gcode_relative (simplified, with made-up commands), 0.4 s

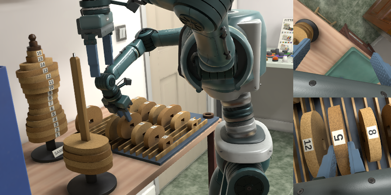R 409 -210 124, -20 -45 -87, -90 44 -2, 21. L 316 327 468, 0 0 -100, 0 100 0, 110. Base. Camera 64 1143 654, 18 -94 -31, -98 -16 -8

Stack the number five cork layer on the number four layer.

T1 G91 G1 X-2.5 Y28.7 Z74.5 A3.9 B-9.8 C6.5 S0.0
